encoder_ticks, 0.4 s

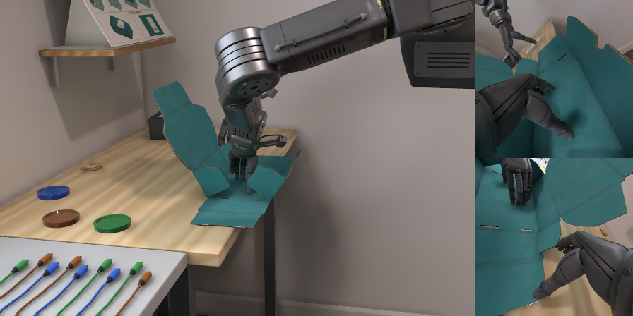R joints 75 39 -105 57 127 -46 -57, 585 -243 827, -15 -3 -99, 52 85 -10, 81, tips 12 -10 103, 17 88 104, 3 89 106, -10 90 102, -23 87 86. L joints 73 22 -114 89 52 -24 25, 482 -26 793, 6 1 -100, -42 91 -2, 81, tips 13 7 104, 17 -85 105, 4 -89 105, -11 -91 102, -23 -87 86. Torso joints 756. Base. Camera 20 1153 1221, 37 -89 -28, -93 -37 -3
2898,2495,855,2700,3490,1520,1395,81,12,-10,103,17,88,104,3,89,106,-10,90,102,-23,87,86,2884,2295,748,3055,2644,1772,2328,81,13,7,104,17,-85,105,4,-89,105,-11,-91,102,-23,-87,86,756,0,0,2048

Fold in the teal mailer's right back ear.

2924,2606,821,2900,3466,1589,1381,80,12,-11,103,18,91,104,3,89,106,-10,90,102,-23,87,86,2880,2289,741,3044,2652,1776,2322,80,13,9,103,17,-89,104,3,-89,105,-11,-91,102,-24,-88,86,755,0,0,2048
